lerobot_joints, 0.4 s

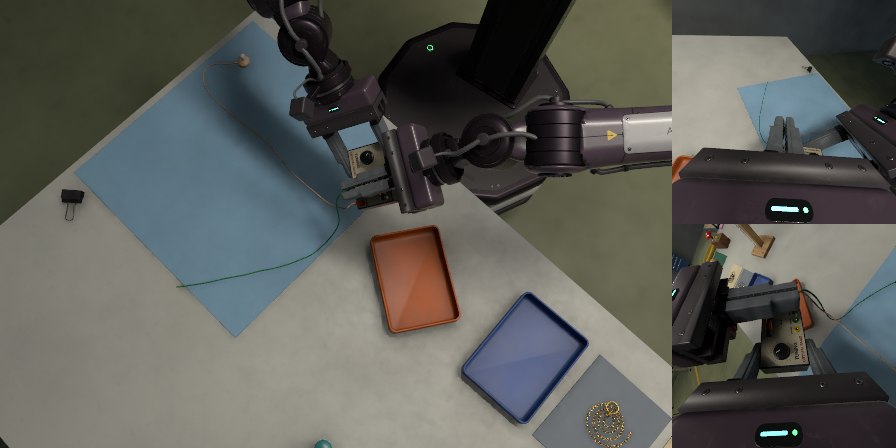R joints 56 43 -69 97 -45 0 -76, 538 -12 152, 23 72 -66, 50 -67 -55, 60. L joints 68 43 -88 100 -20 -16 -90, 599 -6 183, 56 -62 -54, -65 -74 18, 4. Torso joints 737. Camera 882 152 1060, -25 -16 -95, -57 82 1
{"right_j1.pos": 56.5, "right_j2.pos": 43.4, "right_j3.pos": -69.4, "right_j4.pos": 96.8, "right_j5.pos": -45.1, "right_j6.pos": 0.1, "right_j7.pos": -76.4, "right_grip.pos": 54, "left_j1.pos": 67.8, "left_j2.pos": 42.7, "left_j3.pos": -87.5, "left_j4.pos": 100.1, "left_j5.pos": -19.8, "left_j6.pos": -16.1, "left_j7.pos": -89.7, "left_grip.pos": 3, "t1.pos": 737.2}

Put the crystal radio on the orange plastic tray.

{"right_j1.pos": 56.3, "right_j2.pos": 43.4, "right_j3.pos": -69.5, "right_j4.pos": 96.7, "right_j5.pos": -44.9, "right_j6.pos": 0.1, "right_j7.pos": -76.5, "right_grip.pos": 45, "left_j1.pos": 67.3, "left_j2.pos": 43.1, "left_j3.pos": -88.4, "left_j4.pos": 100.4, "left_j5.pos": -18.4, "left_j6.pos": -16.1, "left_j7.pos": -90.4, "left_grip.pos": 0, "t1.pos": 738.4}
